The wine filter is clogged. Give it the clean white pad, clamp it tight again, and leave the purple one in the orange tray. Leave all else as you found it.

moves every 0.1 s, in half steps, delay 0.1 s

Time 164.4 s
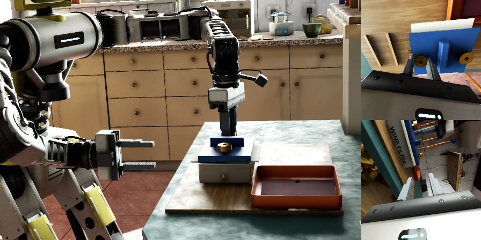C514 R480599581598500481501400501040e412570527 L525599607500600500445500417029e516534677

L500500500501564501500
L500500500500524500500
hold
L500500500500492500500
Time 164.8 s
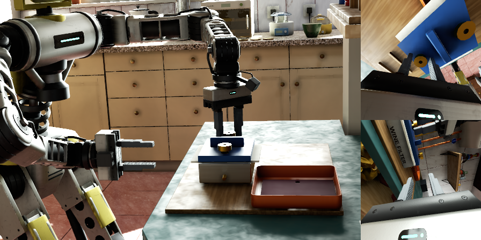C514 R480599581598500481500400501040e412570527 L525599606500600500412500453042e516534677

L500500500500452500500
L500500500500412500500
Re500502500 L500500500500394500500e500494500
L500500500500390500500
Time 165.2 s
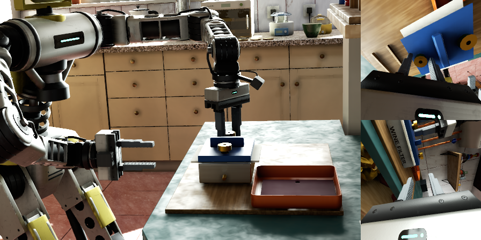C514 R480599581598500481500400501040e412570527 L525599606500600500433500426042e516534677

L500500500500388500500
L500500500500390500500
L500500500500390500500
L500500500500390500500
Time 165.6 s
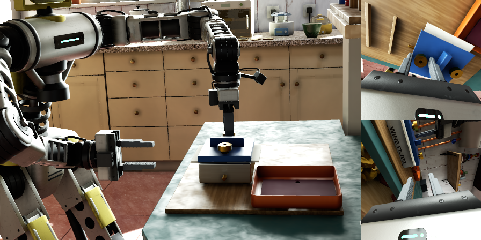C514 R480599581598500481500400501040e412570527 L525599606500600500509500400042e516534677

L500500500500390500500e500492497
L500500500500388500500
L500500500500388500500
L500502500500390500500
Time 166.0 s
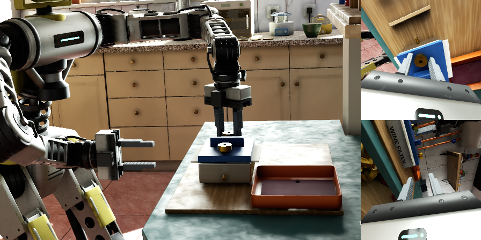C514 R480599581598500481500400501040e412570527 L525599606500600500586500449042e516533677

L500500500500390500500
L500498500500390500500
L500500500500390500500e499490501
L500500500500390500500
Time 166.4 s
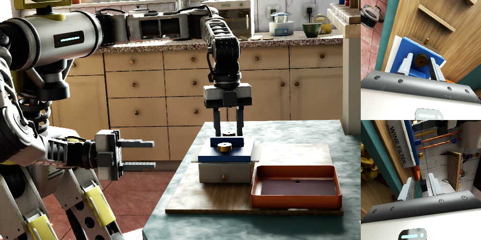C514 R480599581598500481501400501040e412570527 L525599606500600500598500519042e516533677

L500498500500390500500
L500498500500388500500
L499502501500388500500
L500500500500390500500
